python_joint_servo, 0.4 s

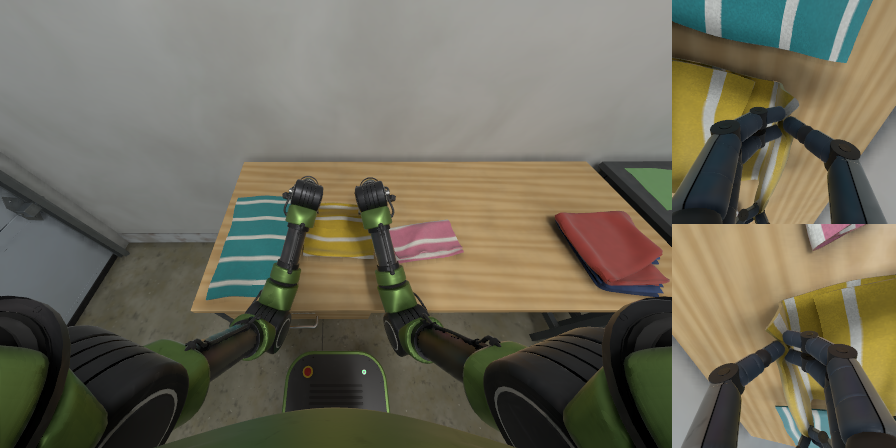R joints -17 16 109 -21 -72 -155, 636 -105 898, 28 0 -96, -94 18 -27, 0, tips 0 -7 143, 12 7 144, -12 7 144. L joints -18 17 107 -21 -71 -156, 642 87 899, 28 0 -96, 95 13 28, 0, tips 0 8 143, 12 -7 144, -12 -8 145. Torso joints 538. Base. Head 0 54. Camera 107 0 1534, 58 0 -81, 0 -100 0
right.servo_j([-0.293, 0.282, 1.894, -0.374, -1.265, -2.707])
right.gripper.move(0.000)
right.move_thumb(0.000, -0.007, 0.143)
right.move_index(0.012, 0.007, 0.144)
right.move_middle(-0.012, 0.007, 0.144)
left.servo_j([-0.323, 0.302, 1.864, -0.373, -1.245, -2.728])
left.gripper.move(0.000)
left.move_thumb(0.000, 0.008, 0.143)
left.move_index(0.012, -0.007, 0.144)
left.move_middle(-0.012, -0.008, 0.145)
torso.move(0.538)
base.move(0.000, 0.000, 0.000)
head.move(0.001, 0.950)

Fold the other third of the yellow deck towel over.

right.servo_j([-0.345, 0.123, 2.072, -0.444, -1.213, -2.653])
right.move_thumb(0.000, 0.010, 0.133)
right.move_index(0.012, -0.006, 0.139)
right.move_middle(-0.012, -0.006, 0.139)
left.servo_j([-0.369, 0.146, 2.044, -0.439, -1.200, -2.683])
left.move_thumb(0.000, -0.008, 0.134)
left.move_index(0.012, 0.004, 0.139)
left.move_middle(-0.012, 0.006, 0.139)
head.move(-0.002, 0.950)
